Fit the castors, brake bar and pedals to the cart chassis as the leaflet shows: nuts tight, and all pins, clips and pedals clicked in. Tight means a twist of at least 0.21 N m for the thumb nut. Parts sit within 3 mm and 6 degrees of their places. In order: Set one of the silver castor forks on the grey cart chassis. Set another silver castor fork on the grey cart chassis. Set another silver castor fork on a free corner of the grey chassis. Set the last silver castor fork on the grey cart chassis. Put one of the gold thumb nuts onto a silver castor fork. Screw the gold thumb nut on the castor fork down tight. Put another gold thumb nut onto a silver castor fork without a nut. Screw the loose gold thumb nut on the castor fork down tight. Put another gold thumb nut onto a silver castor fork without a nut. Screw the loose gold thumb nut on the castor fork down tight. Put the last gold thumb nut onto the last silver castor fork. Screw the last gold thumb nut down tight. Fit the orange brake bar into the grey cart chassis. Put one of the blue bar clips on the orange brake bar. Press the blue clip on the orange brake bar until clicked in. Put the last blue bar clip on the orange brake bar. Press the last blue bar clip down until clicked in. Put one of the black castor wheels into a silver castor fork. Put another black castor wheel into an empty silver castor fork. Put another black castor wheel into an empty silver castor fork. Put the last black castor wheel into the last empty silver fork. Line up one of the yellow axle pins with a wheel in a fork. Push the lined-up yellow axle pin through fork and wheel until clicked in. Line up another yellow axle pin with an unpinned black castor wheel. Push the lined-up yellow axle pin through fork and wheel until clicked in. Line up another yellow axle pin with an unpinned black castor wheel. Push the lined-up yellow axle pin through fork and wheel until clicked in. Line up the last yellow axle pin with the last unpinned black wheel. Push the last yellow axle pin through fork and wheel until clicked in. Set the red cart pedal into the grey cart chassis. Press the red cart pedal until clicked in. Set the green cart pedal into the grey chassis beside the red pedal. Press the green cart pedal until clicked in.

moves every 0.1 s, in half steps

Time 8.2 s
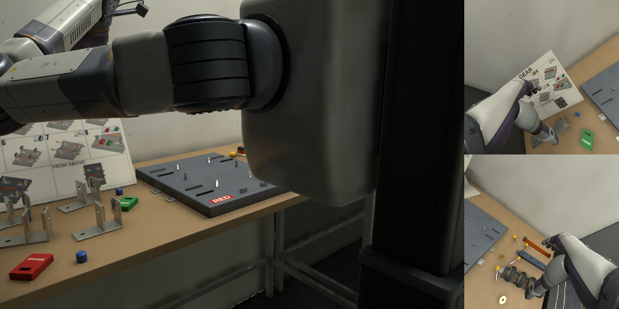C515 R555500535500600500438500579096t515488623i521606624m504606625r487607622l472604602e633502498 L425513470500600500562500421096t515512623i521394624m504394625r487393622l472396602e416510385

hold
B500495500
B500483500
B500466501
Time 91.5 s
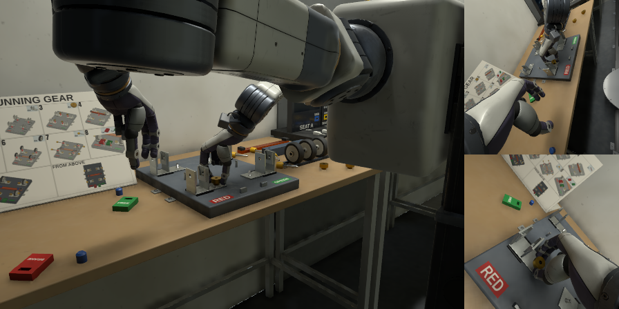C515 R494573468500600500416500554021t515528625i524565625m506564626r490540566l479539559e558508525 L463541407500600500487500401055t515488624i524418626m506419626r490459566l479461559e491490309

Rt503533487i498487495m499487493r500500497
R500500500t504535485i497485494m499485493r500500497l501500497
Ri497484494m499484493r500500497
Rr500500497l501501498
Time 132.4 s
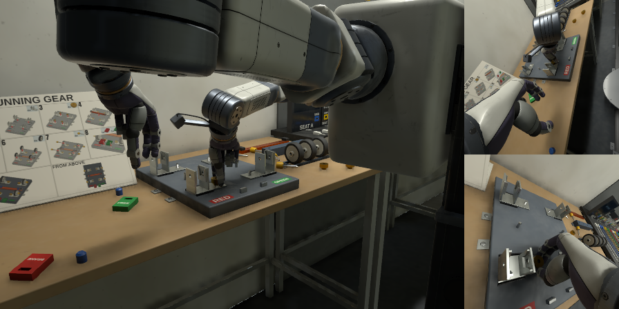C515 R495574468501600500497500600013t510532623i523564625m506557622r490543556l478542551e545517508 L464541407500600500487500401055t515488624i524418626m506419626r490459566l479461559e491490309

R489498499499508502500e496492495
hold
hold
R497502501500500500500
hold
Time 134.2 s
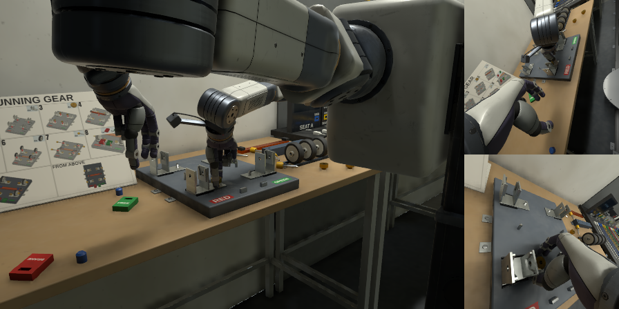C515 R494573468500600500499500600044t515517624i524575625m506578625r490541561l478540555e544516507 L463541407500600500487500401055t515488624i524418626m506419626r490459566l479461559e491490309

R500500500
Rl501500504
Rr500501501
Rr500501501
hold
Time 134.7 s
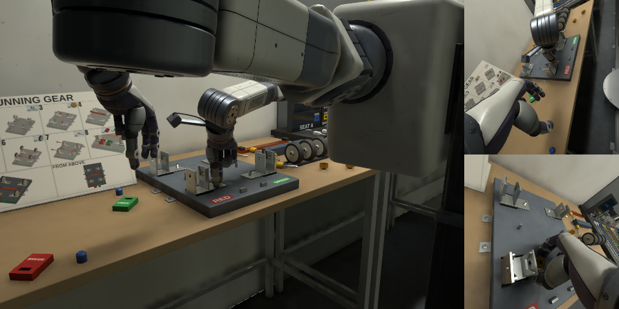C515 R494573468500600500499500600041t515519624i524575625m506574625r490540566l479539560e544516507 L463541407500600500487500401055t515488624i524418626m506419626r490459566l479461559e491490309

hold
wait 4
R502496501500498500500
R506488501500492500500
R511480501500482500500
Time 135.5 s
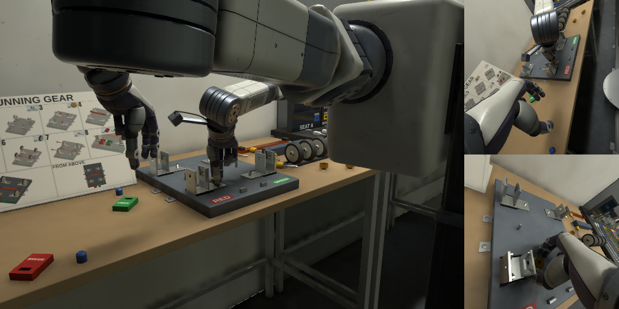C515 R494572468500600500496500600041t515519624i524575625m506574625r490540566l479539560e544515507 L463541407500600500487500401055t515488624i524418626m506419626r490459566l479461559e491490309

R507476499500470500500
R500480500500460500500
R497486501500452500500e516464529
R497496501500446500500e518458530
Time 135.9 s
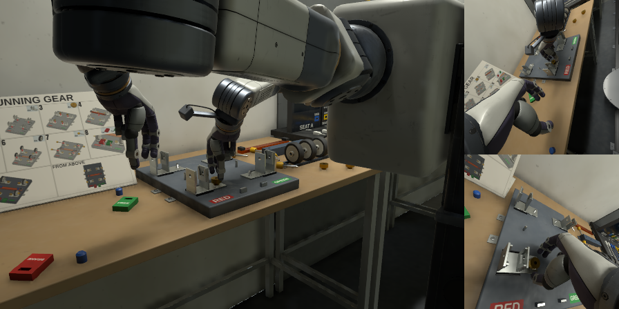C515 R495568468500600500469500595041t515519624i524575625m506574625r490540566l479539560e547510512 L463541407500600500487500401055t515488624i524418626m506419626r490459566l479461559e491490309

R498498499500440500500
R496500498500438500500e527470535
R498498499500440500500
R497504501500444500500
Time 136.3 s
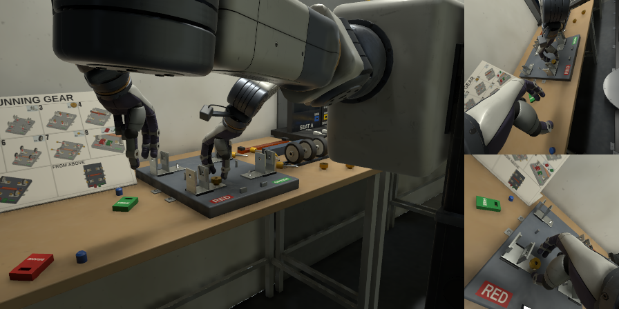C515 R494568468500600500434500575041t515519624i524575625m506574625r490540566l479539560e551504518 L463541407500600500487500401055t515488624i524418626m506419626r490459566l479461559e491490309

R497512501500450500500
R497520501499460502500e524494524
R498522499499472502500e517500516
R500518500498484499500
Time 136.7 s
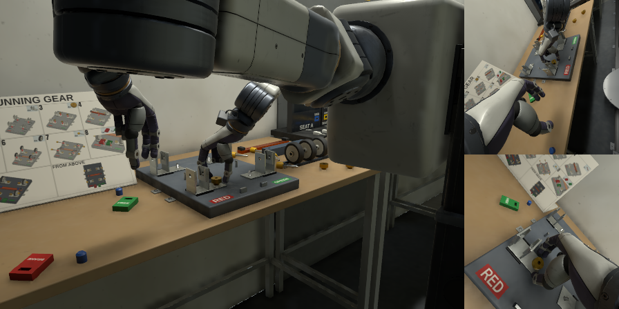C515 R494572468500600500417500556041t515519624i524575625m506574625r490540566l479539560e556503523 L463541407500600500487500401055t515488624i524418626m506419626r490459566l479461559e491490309

R500512500498492499500
R500508500
hold
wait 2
Rt500504500i500495500m500495500
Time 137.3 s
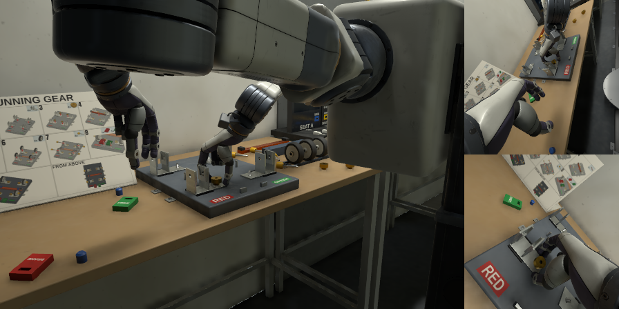C515 R494573468500600499416500554041t515519624i524575625m506574625r490540566l479539560e557504524 L463541407500600500487500401055t515488624i524418626m506419626r490459566l479461559e491490309

hold
Rt500504500m500495500
Rt500503500i500495500m500495500
Rt500503500m500495500
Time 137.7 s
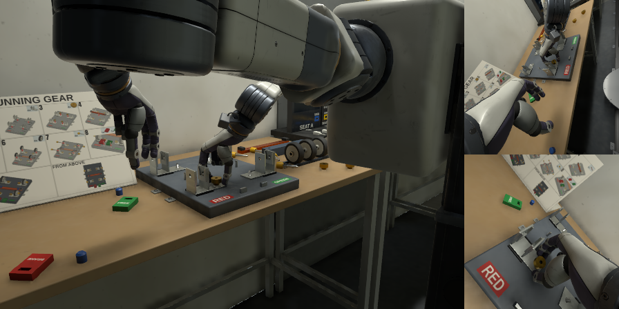C515 R494573468500600499416500554031t515523624i524569625m506568625r490540566l479539560e557504524 L463541407500600500487500401055t515488624i524418626m506419626r490459566l479461559e491490309

Rt500503500i500495500m500495500
Rt500503500i500495500m500498500
Rt500504500i500495500m500500499
Ri500501500
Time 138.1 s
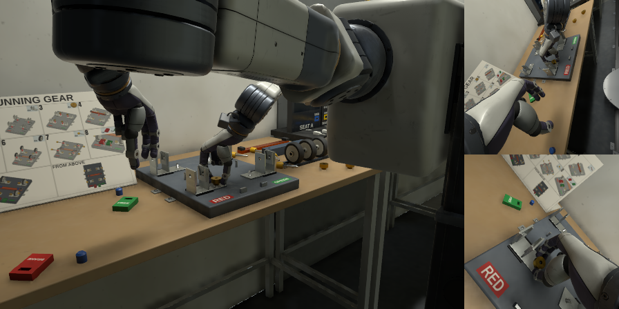C515 R493573468500600499416500554024t516526624i524564626m506566625r490540566l479539560e557504524 L463541407500600500487500401055t515488624i524418626m506419626r490459566l479461559e491490309

Ri500497499m500497499
Rt501515496i499491497m500490497r500500498l500500498
Rt502526491i498484495m499485495r500500497
Rt503531488i497482494m499483493l501500497
Rt503531487i497482494r500500497
Rr500500497l501501497
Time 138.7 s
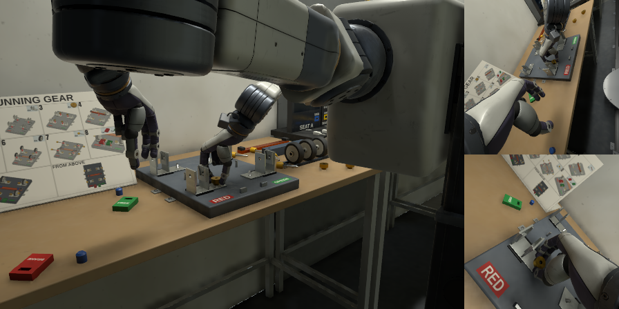C515 R494573468500600499416500554019t516529624i525563625m506563625r490540562l479539557e557504524 L463541407500600500487500401055t515488624i524418626m506419626r490459566l479461559e491490309

Rt502531487
Ri496482493m500484493r500500497l500500498
Rl500500498
Rr500501497l500500498
hold
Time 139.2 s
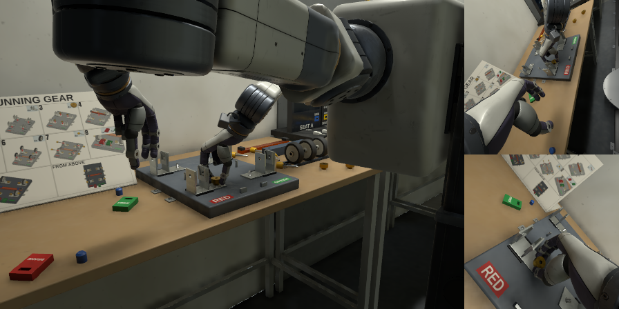C515 R494573468500600499416500554019t516529624i524563625m506563625r490541558l479540553e557504524 L463541407500600500487500401055t515488624i524418626m506419626r490459566l479461559e491490309

R500500500500504500500l500501498
R500500500500514500500
R501500498500526500500r499501499
R501500498500532500500t501525491i498485495m499487495l500501499
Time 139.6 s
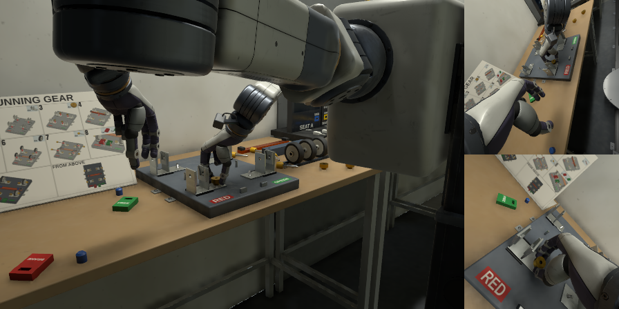C515 R493573468500600499423500564019t514529624i524563625m507564625r490541557l478541552e555505522 L463541407500600500487500401055t515488624i524418626m506419626r490459566l479461559e491490309

R500500500500532500500t502521493i498487496m499488496r500501499
R502500501501532498500m499488495r500501499e480508478
R502500501501532498500t506524491i497486495m499486494
R502500501500534500500t507528489i497485494m499484493r500501499
